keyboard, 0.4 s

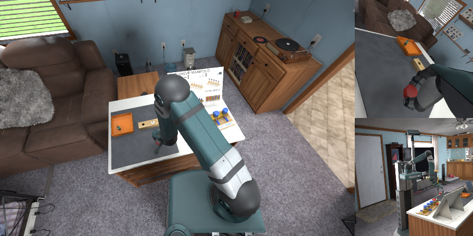R -121 851 389, 0 100 0, -63 0 78, 31, tips 16 24 124, 23 69 125, 6 70 126. Base. Head 0 56. Camera 1744, 0 83 56, 100 0 0

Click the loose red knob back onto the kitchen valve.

> d61 r37 w41 e10 x15
